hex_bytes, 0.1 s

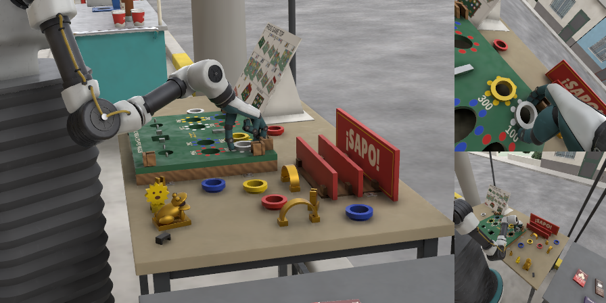R 22 540 1703, 0 100 -1, 90 0 43, 58, tips 15 10 125, 24 84 126, 6 83 125, -10 43 56, -22 42 51. Base. Camera 600, -1 31 95, 100 4 0

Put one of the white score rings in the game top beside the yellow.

8078017CB7FA80F8006F37FE8438018007B88008007B87FE8017EB8418027ED834800800800
